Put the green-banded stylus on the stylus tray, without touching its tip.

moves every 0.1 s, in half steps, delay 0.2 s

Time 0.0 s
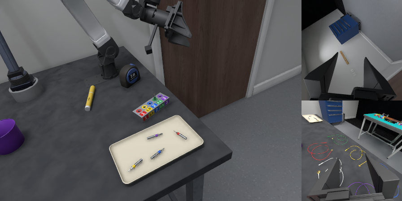C538 R342566277586534462473467409075 L528569419590530467506565576075

hold
L498498493500500506500
L494494483499500516500
L488488472498500526500
L485482464495498531500
L480484457494498536500
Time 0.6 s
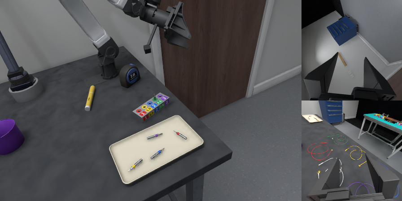C538 R342566277586534462473467409075 L527569417587536467501566575075

L477492454493500540500
L476496455493500540500
L477498457493500540495
L476500455493500543500
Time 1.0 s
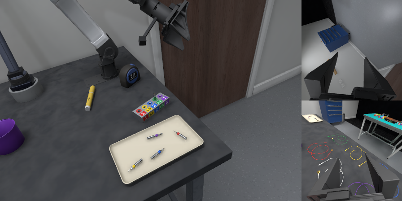C538 R342566277586534462473467409075 L523568409577554466484568572075

L476500455491500544495
L474498454493498546500
L473496453493498546495
L473496453493500543500
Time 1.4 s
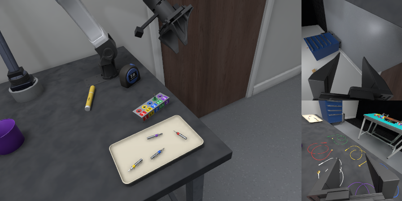C538 R342566277586534462473467409075 L519568401560571463466564568065

L473498453493500543495
L473500453493500543500
L472500454493498543494
L473498456493498543500
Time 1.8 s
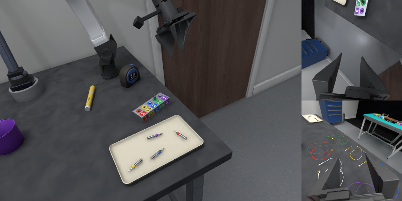C538 R342566277586534462473467409075 L513568392538583459449556565055

L474496454493500543495
L477496454491500541500
L474498454490500543494
L473498456490500543500
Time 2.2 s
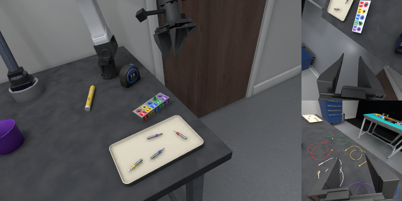C538 R342566277586534462473467409075 L508569384515588456435543563044

L475498457491500544493
L476500458491500544500
L477502457491500544500
L479504458491498544500
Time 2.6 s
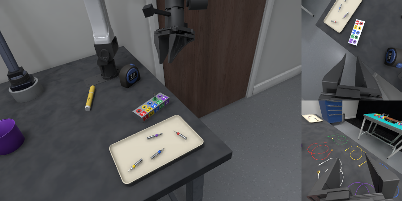C538 R342566277586534462473467409075 L503569377491587452425526561031

L479504458491498541500
L480506462493498537500
L481512468494500533500
L484514474495500523500
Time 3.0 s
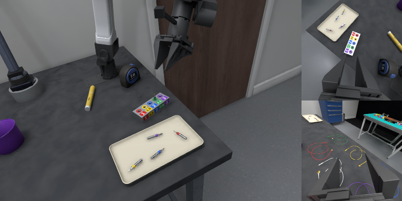C538 R342566277586534462473467409075 L499571370469579448420508559031

L488516478
L491512483
hold
hold
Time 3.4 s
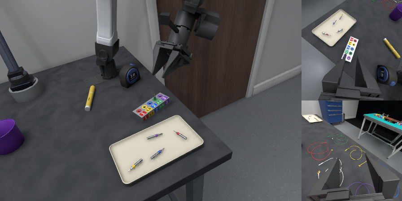C538 R342566277586534462473467409075 L497573366460574446420500559031

hold
L490522490499500499494
L485542486498500496489
L481552482500500494500
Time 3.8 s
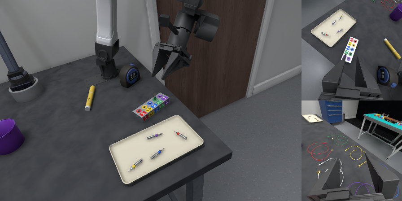C538 R342566277586534462473467409075 L496574365460574446420500559031

L484550479501500496500
L488544481500500497500
L491536486
L493528490
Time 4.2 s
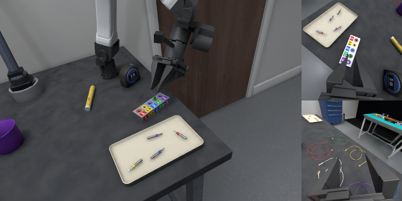C538 R342566277586534462473467409075 L493583362463576447420503560020

L491520495
hold
L494508497
hold
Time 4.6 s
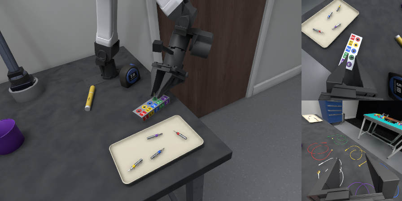C538 R342566277586534462473467409075 L493587361463576447420504560020

hold
L496504496499500504497
hold
L497504497500500503497
L497502497
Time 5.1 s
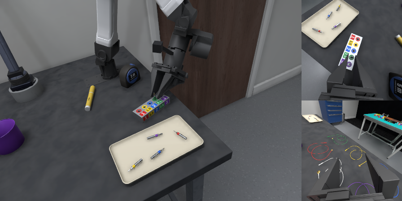C538 R342566277586534462473467409075 L493587361463576447420503560017

L497502497499500501497
hold
L497502497499500501497
hold
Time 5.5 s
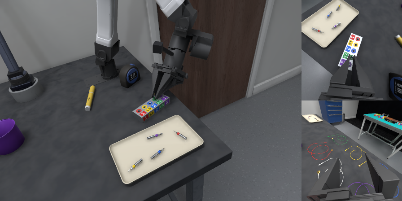C538 R342566277586534462473467409075 L493588361463576447420503560011

L496502496500500503497
hold
L497502497
L497502497499500501500
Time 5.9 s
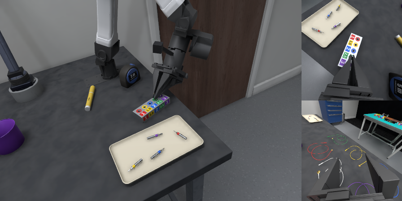C538 R342566277586534462473467409075 L493588361463576447420503560005

hold
L497502497499500501508
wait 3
L500488497
L503476497499500499500
L504462496
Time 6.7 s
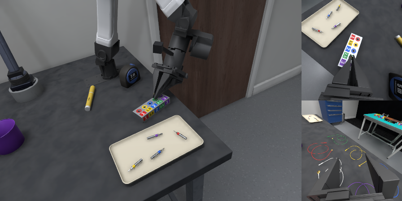C538 R342566277586534462473467409075 L493588361463576447420503560005

L504454496
L504458498498506490500
L503468500501512482500
L501472499503520473500
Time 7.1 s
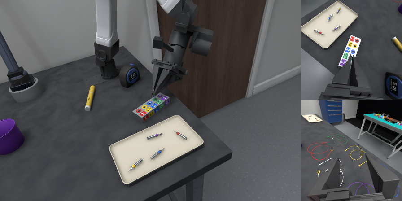C538 R342566277586534462473467409075 L493583361462576447420502560005

L500472494505526469500
L501476490503528465500
L504482487503528465500
L502488483502528463500
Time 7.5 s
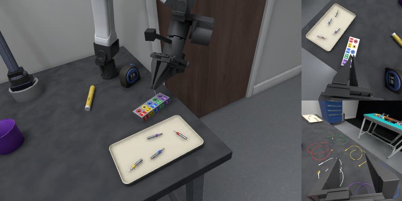C538 R342566277586534462473467409075 L493579361468581451427512568005

L502490480503528462500
L502490477503528462500
L503490473503530462500
L502492469502530460500
